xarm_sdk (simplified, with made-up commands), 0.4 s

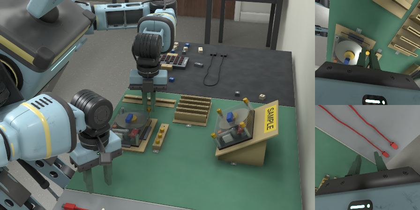R 390 -318 72, 0 0 -100, -65 -76 0, 39. L 415 65 63, 0 0 -100, 98 20 0, 12. Base. Camera 715 -1060 765, -20 83 -51, 97 23 0
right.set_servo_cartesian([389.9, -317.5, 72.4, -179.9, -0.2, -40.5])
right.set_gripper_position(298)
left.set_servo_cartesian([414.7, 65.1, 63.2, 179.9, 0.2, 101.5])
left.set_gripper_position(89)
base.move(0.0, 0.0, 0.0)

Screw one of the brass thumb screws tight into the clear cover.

left.set_servo_cartesian([414.6, 64.9, 63.4, 179.9, 0.2, 137.9])
left.set_gripper_position(205)
